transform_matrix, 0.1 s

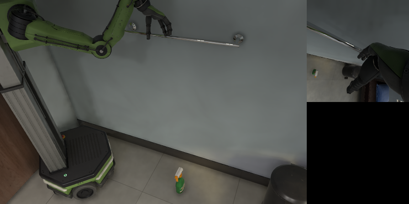R 630 -277 1121, -8 -42 -90, 93 29 -22, 92, tips 15 -5 125, 21 100 126, 4 103 126, -12 101 122. Camera 299 -1367 1684, 18 74 -65, 94 -32 -11
matrix: -0.353 0.932 -0.079 0.630 0.859 0.290 -0.421 -0.277 -0.370 -0.217 -0.903 1.121; gripper: 0.092; thumb: 0.015 -0.005 0.125; index: 0.021 0.100 0.126; middle: 0.004 0.103 0.126; ring: -0.012 0.101 0.122

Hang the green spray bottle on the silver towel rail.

matrix: -0.543 0.835 -0.086 0.629 0.724 0.414 -0.552 -0.313 -0.425 -0.362 -0.830 1.110; gripper: 0.079; thumb: 0.015 0.011 0.127; index: 0.021 0.092 0.128; middle: 0.004 0.098 0.126; ring: -0.012 0.097 0.122
